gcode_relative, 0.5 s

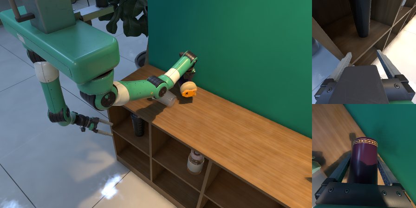R 592 -126 754, 35 34 -88, 79 -60 8, 74. L 206 125 445, 65 -54 -54, -64 -77 0, 80. Base. Camera -308 -756 1552, 54 51 -67, 69 -73 0

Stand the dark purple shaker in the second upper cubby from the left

T1 G91 G1 X-2.9 Y-5.2 Z6.6 A0.6 B0.5 C-1.6 S64.0
